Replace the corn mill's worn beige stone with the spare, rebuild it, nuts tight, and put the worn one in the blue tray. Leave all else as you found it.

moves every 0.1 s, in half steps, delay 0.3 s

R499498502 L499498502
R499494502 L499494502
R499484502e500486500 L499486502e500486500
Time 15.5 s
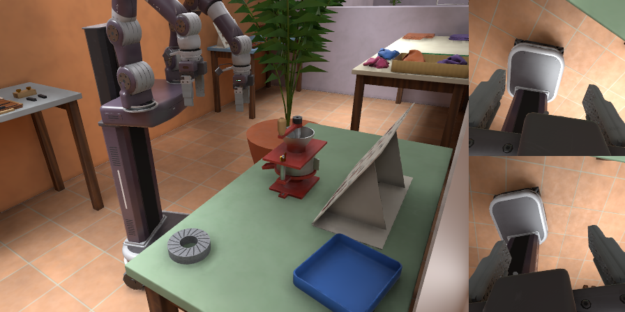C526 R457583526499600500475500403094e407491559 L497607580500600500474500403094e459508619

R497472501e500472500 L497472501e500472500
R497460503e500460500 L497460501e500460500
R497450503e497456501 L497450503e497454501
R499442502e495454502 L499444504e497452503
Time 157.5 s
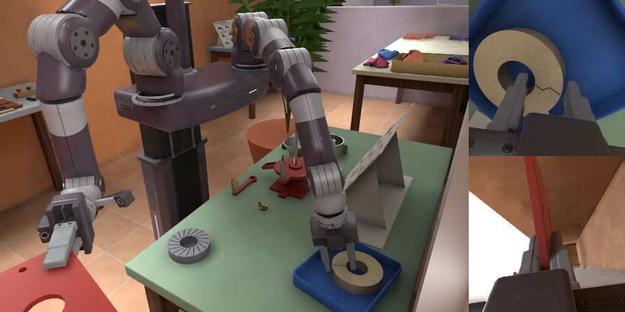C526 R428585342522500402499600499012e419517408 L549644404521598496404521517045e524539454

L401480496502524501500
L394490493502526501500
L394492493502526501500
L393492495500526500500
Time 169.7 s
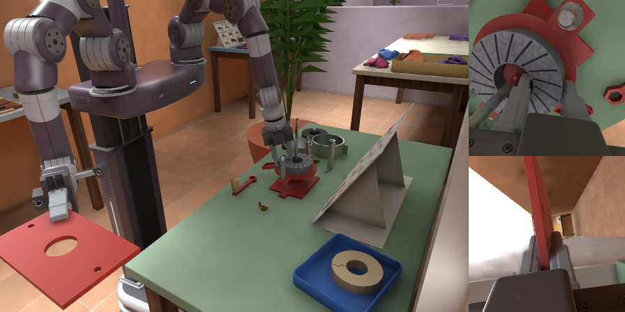C526 R415588373542500409499600499012e392520435 L529633508521598498402521507038e498513527

hold
L501496503
L499484502
L499472502
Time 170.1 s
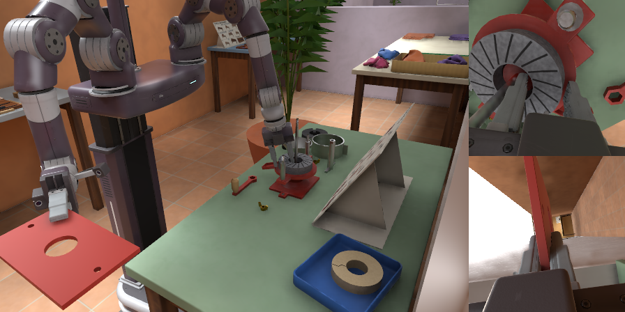C526 R415588373542500409499600499012e392520435 L529634508520598498402520507045e498514527

L492460504
L483454505
L479460505
L481468506
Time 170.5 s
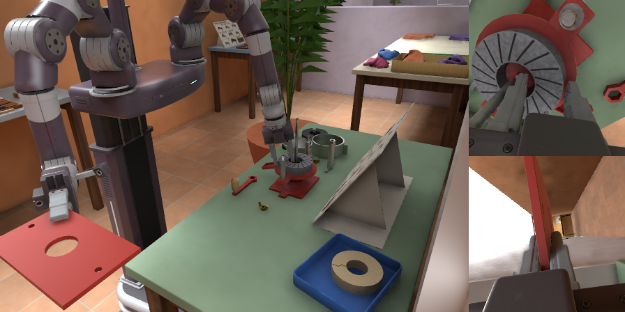C526 R415588373542500409499600499012e392520435 L529629508521598498402521507045e497509528

L488462504
L497446503
L499420504
L500400506
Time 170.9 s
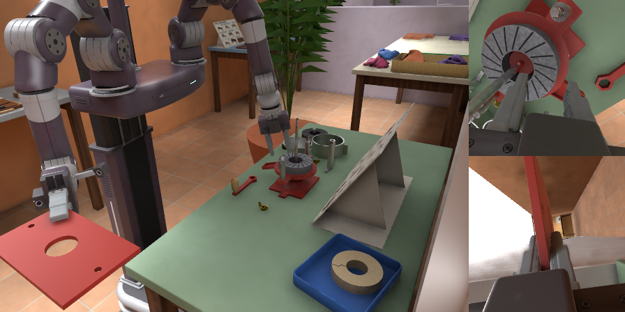C526 R415588373542500409499600499012e392520435 L525622509521598498402521507045e493501529

L502390511
L507398522500498500500
L519424547500494500500
L533458578501490503500
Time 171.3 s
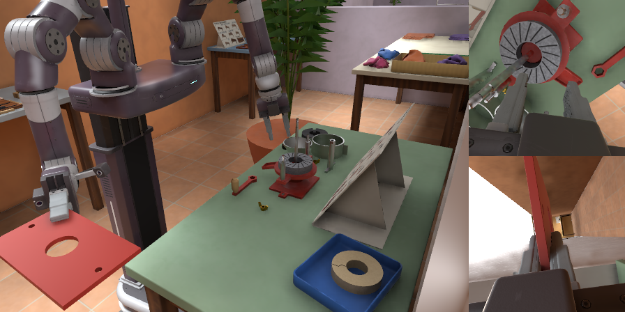C526 R415588373542500409499600499012e392520435 L526604509521598498403521507045e489484534

L540502594501488503500
L543532597502486501500
L543548597503486499500
L542550594501488498500
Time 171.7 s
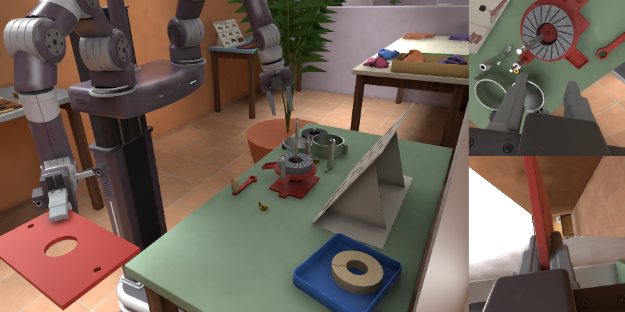C526 R415588373542500409499600499012e392520435 L531591523521598499402521501045e490476544

L540552595501488498500
L540550595501488498500
L540550595501488498500
L542550594501486498500
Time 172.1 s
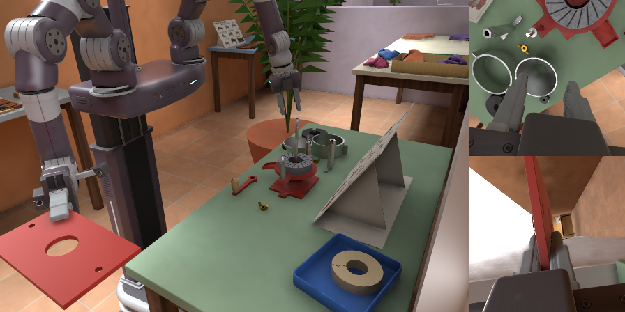C526 R415588373542500409499600499012e392520435 L539601540521598501402521493045e501483552

L542550594503486499500
L542550596503488499500
L542550596501488498500
L544548595501488498500
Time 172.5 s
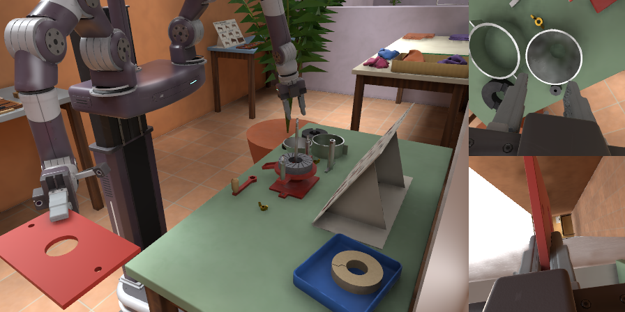C526 R415588373542500409499600499012e392520435 L547613559521598502404521484045e511493564

L543550597501488498500
L543552597501488498500
L544550595503486499500
L542550590503488499500
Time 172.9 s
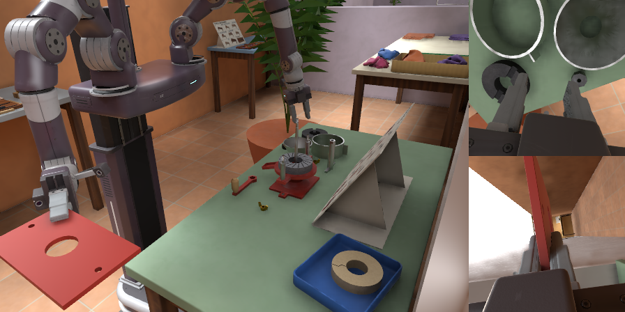C526 R415588373542500409499600499012e392520435 L556624579520598505405521475045e520504577

L532548569501492498500
L520544544500494500500
L511526521
hold
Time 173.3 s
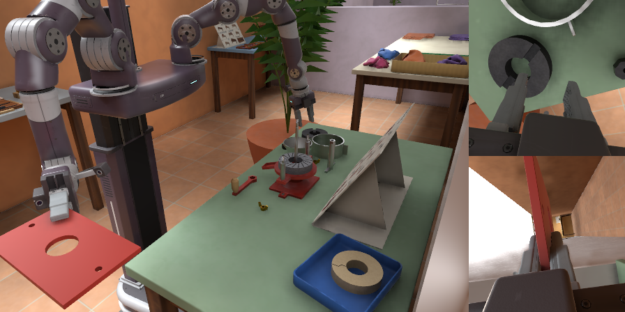C526 R415588373542500409499600499012e392520435 L564635597520598507408521468045e526516588

hold
hold
L499514504
L499528502
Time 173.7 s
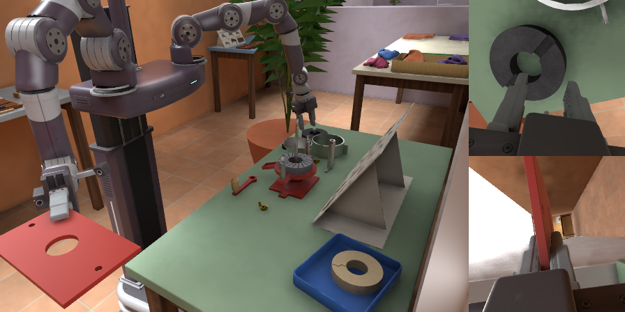C526 R415588373542500409499600499012e392520435 L566640600519598507408521466045e527520590

L499538502
L501538503
L499534502
L499526502
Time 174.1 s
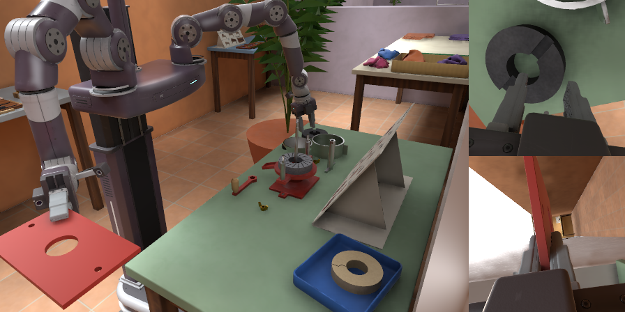C526 R415588373542500409499600499012e392520435 L566644600519598508408521466045e527525590

L499514502
hold
L499500502
L499500502499500497497
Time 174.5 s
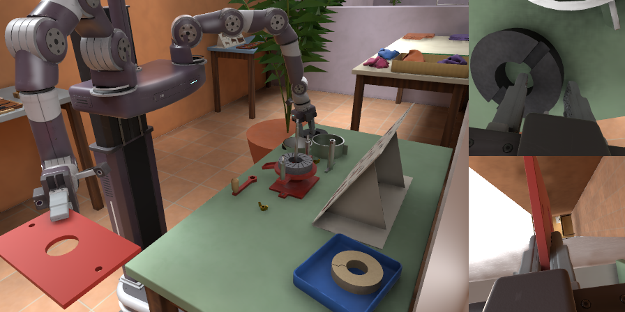C526 R415588373542500409499600499012e392520435 L566651600519598507408521466045e528531590

hold
L499498502500500500497
hold
L497498501500500500497
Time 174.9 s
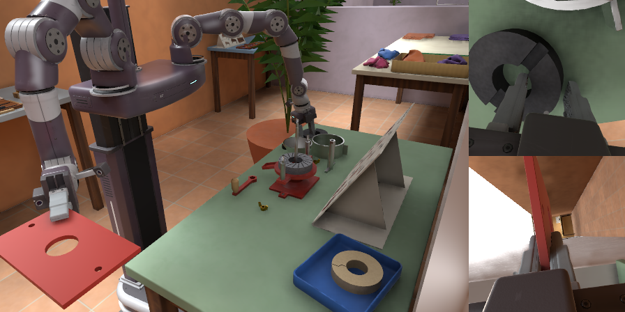C526 R415588373542500409499600499012e392520435 L566651600520598507409522466042e527531590

hold
L497498501500500500497
hold
hold
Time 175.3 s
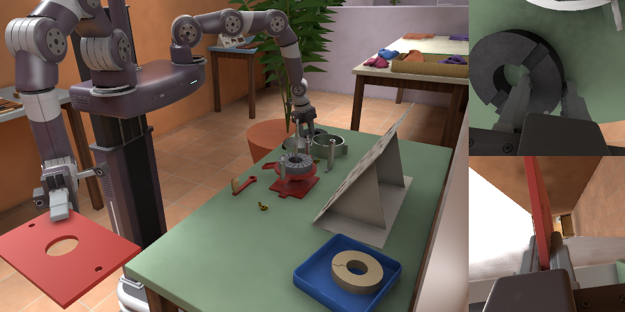C526 R415588373542500409499600499012e392520435 L566651600520598507408521466038e528531590

hold
L499474502
L500448500
L501414492499502497500
L491396478499504497500
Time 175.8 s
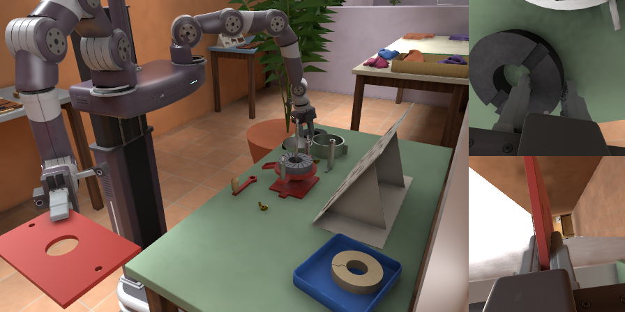C526 R415587374542500409499600499012e392520435 L565648600519598507408521466038e527530590

L485392460501506498500
L476406442500508500500
L470422425500510500500
L465434415501512498500
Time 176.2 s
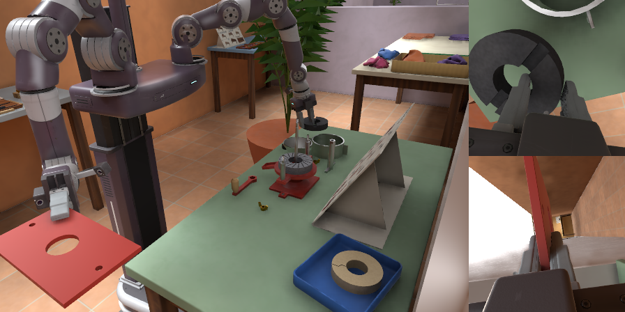C526 R415587374542499409499600499012e392520435 L563631595520598507408521468038e525511586

L462442412501512498500
L461444409499512497500
L460446406498514499500
L460446406500514500500
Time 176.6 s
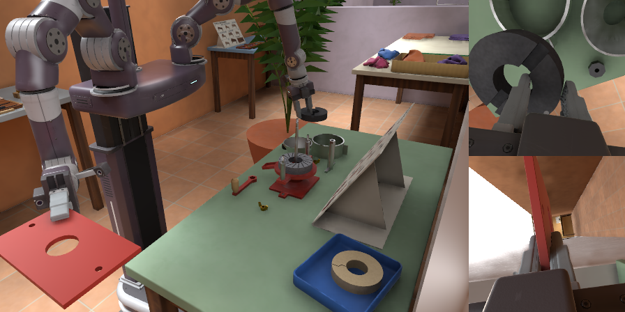C526 R415588373542500409499600499012e392520435 L557617578520598506405521476038e518496574

L459448408500512500500
L460446406498514499500
L461448409498514499500
L461446407498512499500
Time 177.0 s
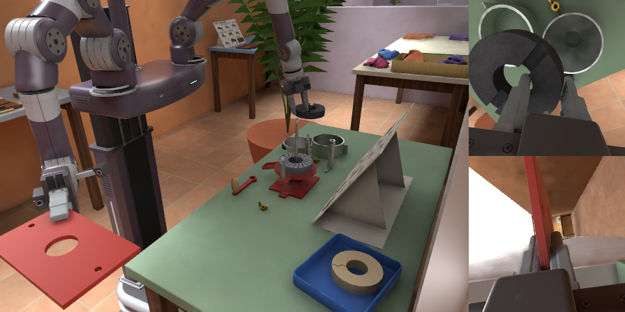C526 R415588373542500409499600499012e392520435 L548606558521598504403521485038e508486561

L461446409498512499500
L461446407498514499500
L461448407499514497500
L460448406497514497500
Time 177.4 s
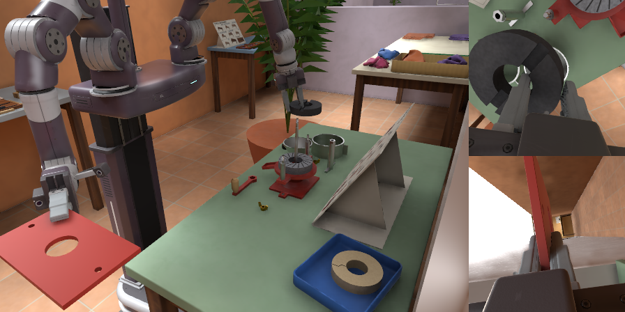C526 R415588373542500409499600499012e392520435 L540595538521598502402521494038e498478550

L460448406496512499497
L462458412498512499500
L474492437498510499500
L484522467
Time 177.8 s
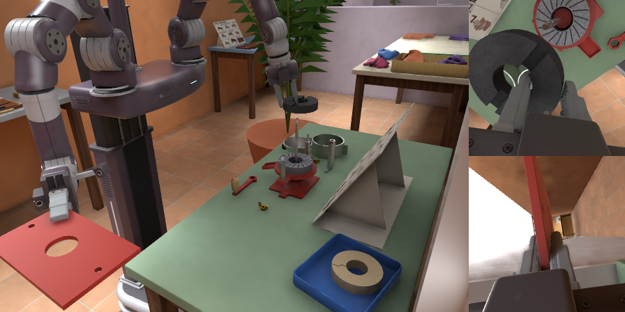C526 R415588373542500409499600499012e392520435 L531585518521598500402521503038e487472543

L496520488
L498504499498502499497
L499494502
L499492502499500497500
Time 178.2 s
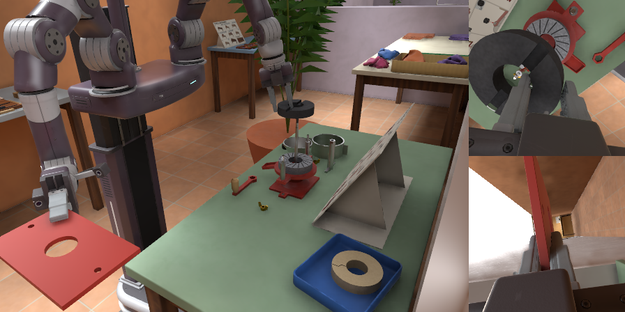C526 R415588373542500409499600499012e392520435 L528587508521598499402521508038e486475537

L499494502
hold
L499500504499500497500
L499518504
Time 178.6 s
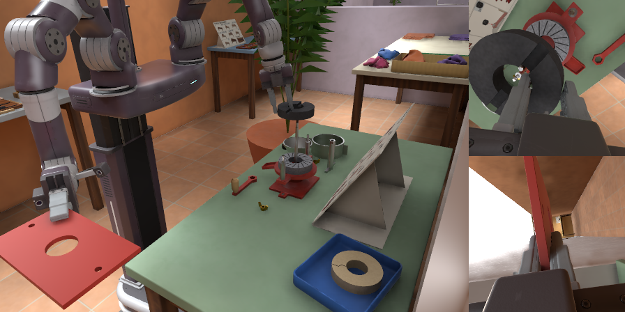C526 R415588373542500409499600499012e392520435 L528587508521598498403521508038e486475537

L499542504500500500500
L501568503
L501584503
L499588502
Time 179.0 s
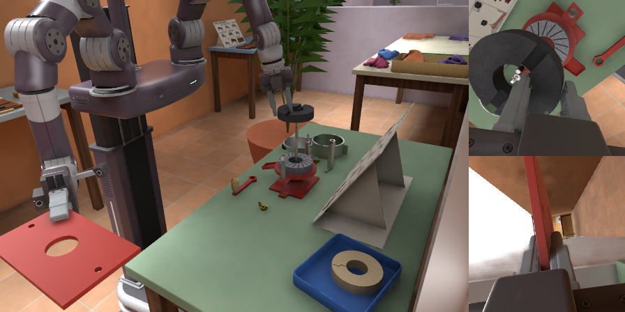C526 R415588373542500409499600499012e392520435 L527593508521598498403521508038e488478535

L499584504
L502574505
L506560502
L508544501
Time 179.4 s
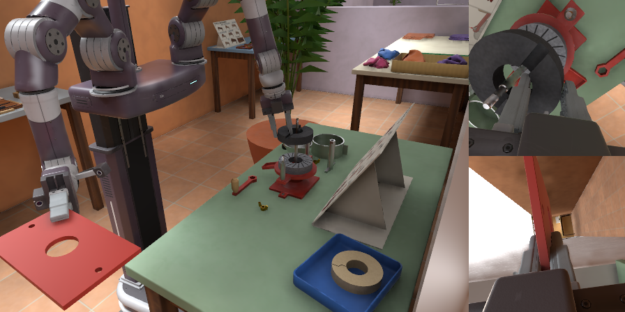C526 R415588373542500409499600499012e392520435 L528612508520598498402520508038e495493529

L506534502
L503528503
L501522503
L499510502
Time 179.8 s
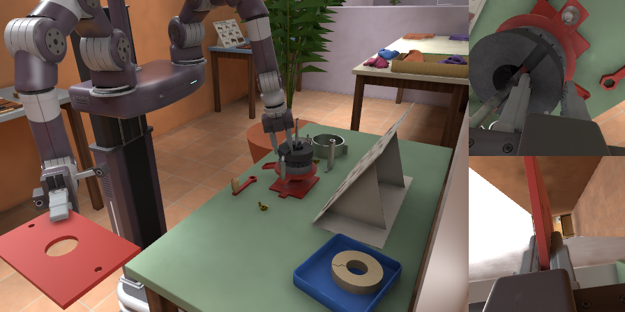C526 R415588373542500409499600499012e392520435 L529624508520598498402520508038e498504527

hold
hold
hold
L499504502500500500510
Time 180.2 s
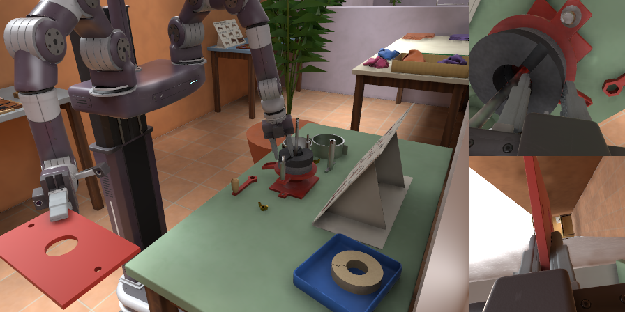C526 R415588373542499409500600499012e392520435 L529627508521598498403521508038e498507527

L499504502500500500507
hold
hold
L501492504
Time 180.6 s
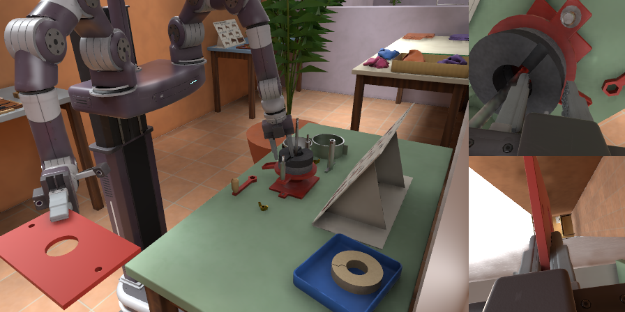C526 R414588373542500409500600499012e392520435 L529628508520598498402520508045e498507526

L501478504
L494466504
L488456504
L482456504
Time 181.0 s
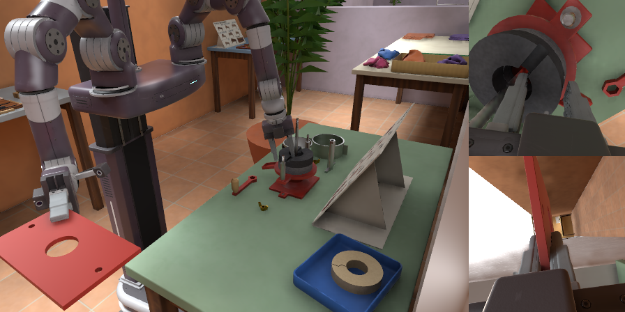C526 R415588373542500409499600499012e392520435 L529626508520598498402520508045e498506527

L482464504
L485464505500500500497
L492454505
L497432503
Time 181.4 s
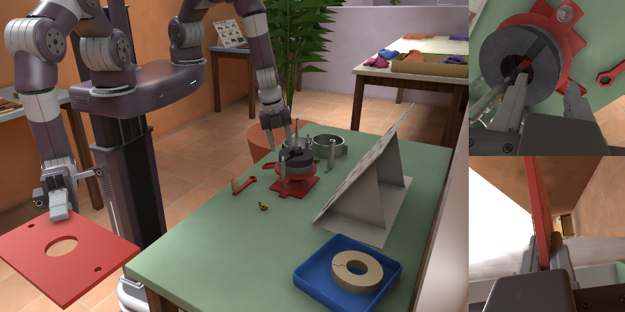C526 R415588373542500409499600499012e392520435 L526618508521598498403521508045e495498528

L499406504
L502392507499498502500
L509390510501496503500
L531414520501490504500
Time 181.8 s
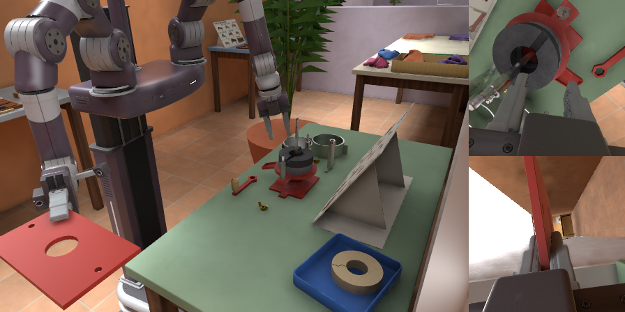C526 R415588373542500409499600499012e392520435 L526603508521598498403521508045e491485531

L562454535501480509500
L583500547500476511500
L589534547500474511500
L587554547500474511500
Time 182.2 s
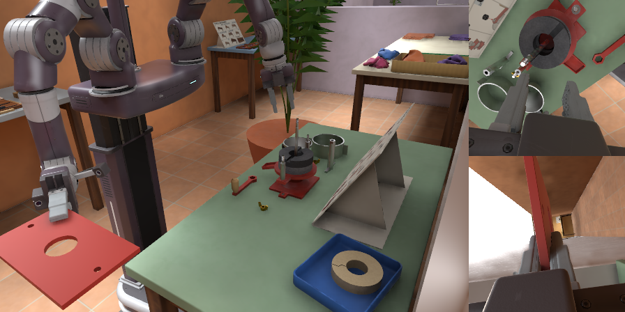C526 R414588373542499409500600499012e392520435 L532586512518598499402518500042e489475540

L583560547499476508500
L583562547497476508500
L583562547497474508500
L583560547497474508500
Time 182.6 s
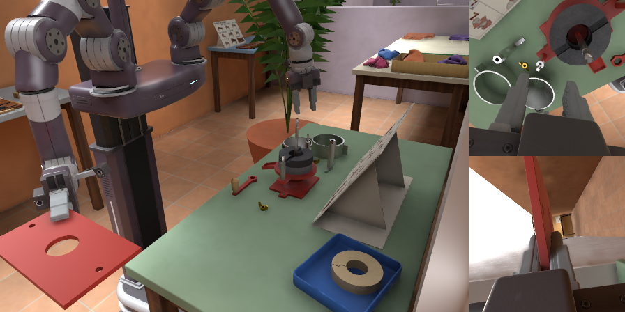C526 R415588373542500409499600499012e392520435 L553598522508600502402509480042e505487542

L583562547498474506500
L569558538499480504500
L545556527497486501500
L522540515498492499500
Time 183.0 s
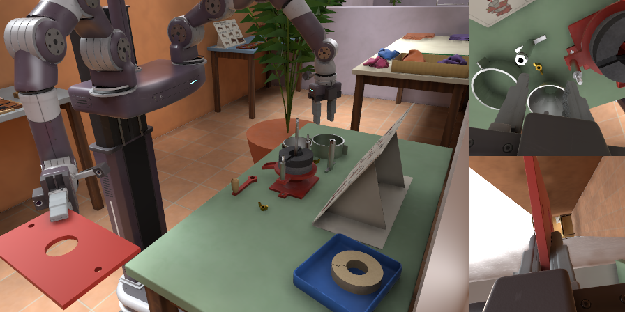C526 R415588373542500409499600499012e392520435 L569609531502600501407502464042e519505548

L506520507
L501504503
hold
hold
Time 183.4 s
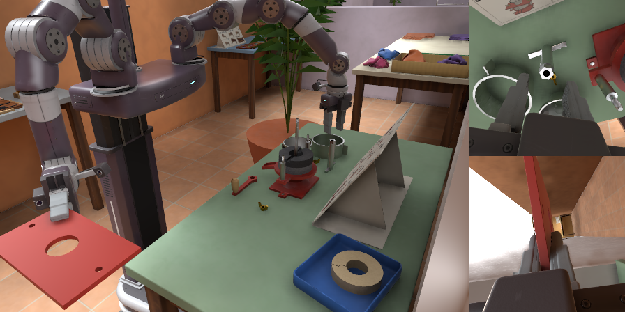C526 R415588373542500409499600499012e392520435 L575618534500600500410500457042e523517550

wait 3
L499500502
hold
hold
L499498504
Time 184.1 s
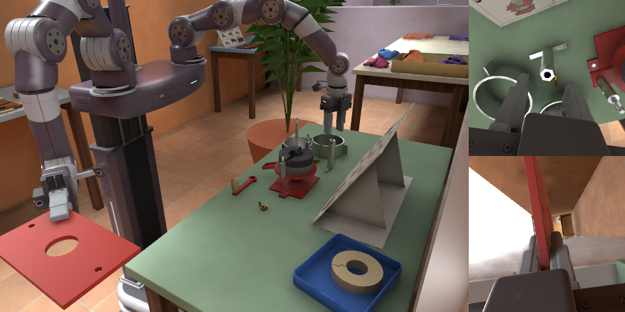C526 R415588373542500409499600499012e392520435 L575618534501600500410501457042e523517550

L499500504
L499516504
L499532504
L499540504
L499542504
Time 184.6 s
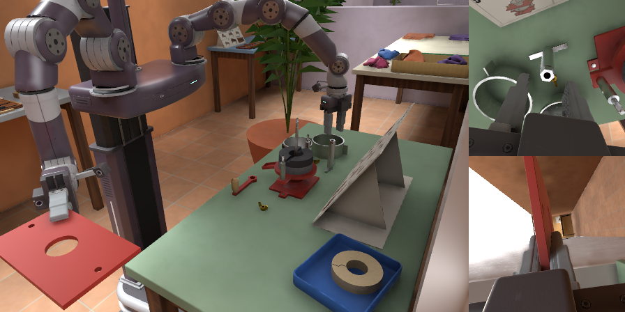C526 R415588373542500409499600499012e392520435 L575619534501600500410501457042e523518549

L499540504
L499536504
L499534504
L499530504
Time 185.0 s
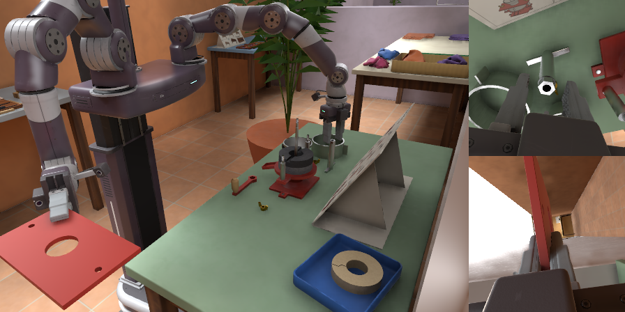C526 R415588373542500409499600499012e392520435 L575628534500600500410501457042e525526549

L499516502
L499504502
hold
L499498504500500500460
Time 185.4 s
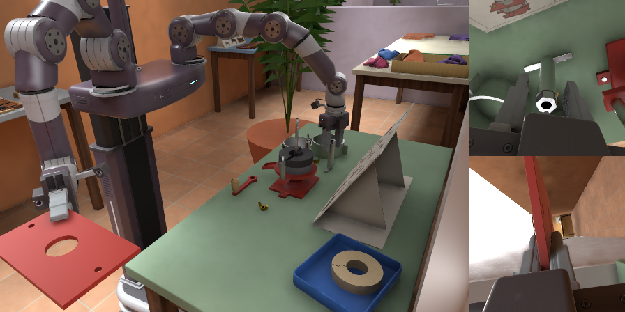C526 R415588373542500409499600499012e392520435 L575635534501600500410501457042e525531549

L499498504499500502460
L499498502499500502468
hold
hold
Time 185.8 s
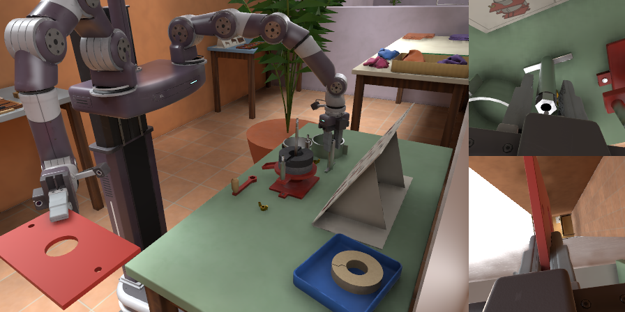C526 R415588373542500409499600499012e392520435 L575634534500600500410500457021e525532549

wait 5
L497474501
L497448501
L499416502
L499394504
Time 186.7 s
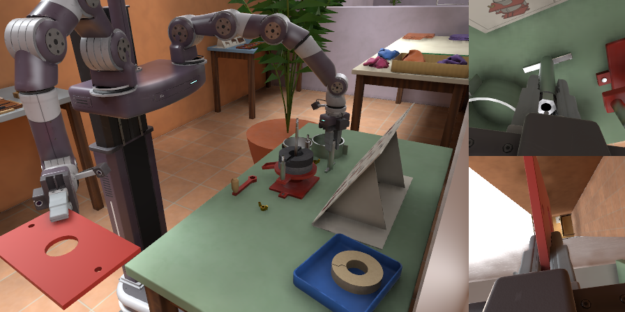C526 R415588373542500409499600499012e392520435 L575634534500600500410500457021e525530549

L497384503
L496384501500500500500
L486388493
L474394484
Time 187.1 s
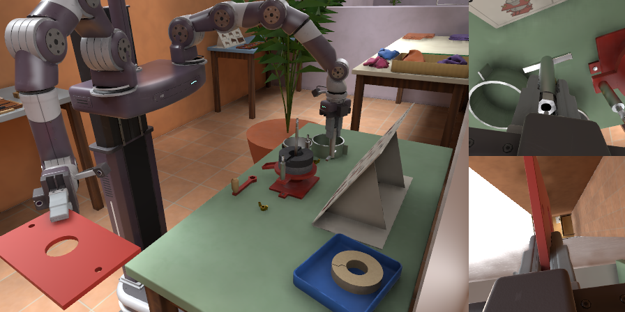C526 R415588373542500409499600499012e392520435 L575616534500600500410500457021e522513550

L457400472
L443410462
L435420457
L428428452
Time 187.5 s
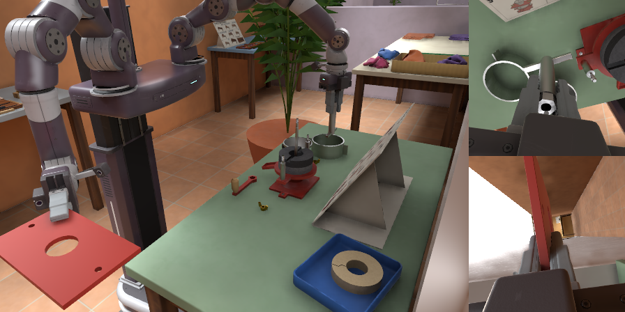C526 R415588373542500409499600499012e392520435 L571594531501600500410501457021e515495549

L424436451
L421438448499498502500
L421442448
L425450449
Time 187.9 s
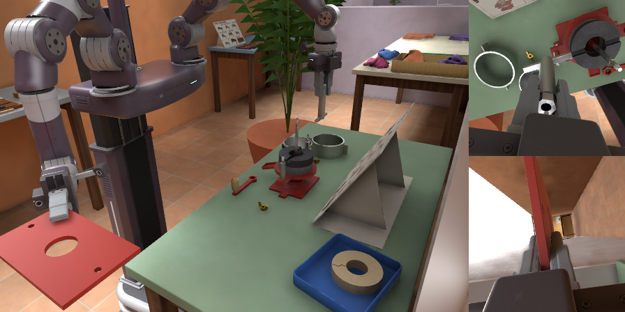C526 R415588373542500409499600499012e392520435 L557578520501600500410501457021e502481546

L445486465
L468518482
L487522495
L497506501
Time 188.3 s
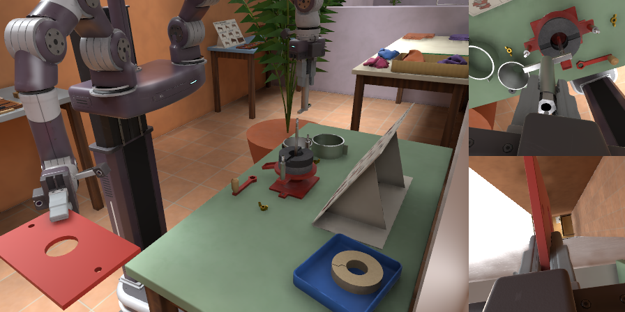C526 R415588373542500409499600499012e392520435 L541568509501600500410501456021e492474542

hold
hold
hold
hold
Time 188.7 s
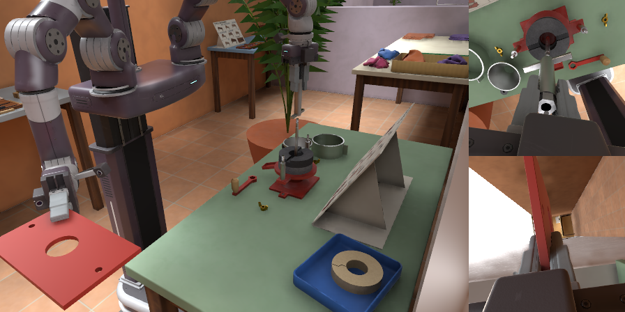C526 R415588373542500409499600499012e392520435 L539572507500600500410500456021e492475541

L499506504
L501516504
L499518504
L499514504
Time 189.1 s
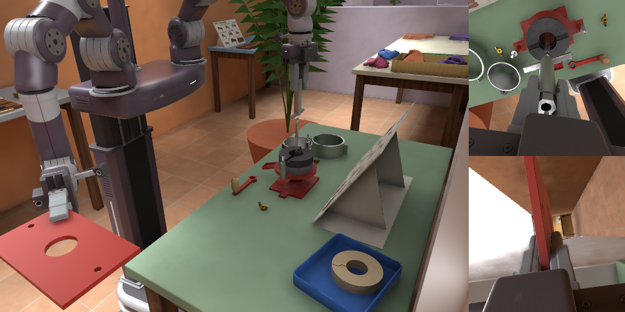C526 R415588373542500409499600499012e392520435 L538571507500600500410500456021e492475541

hold
L499500504
hold
hold
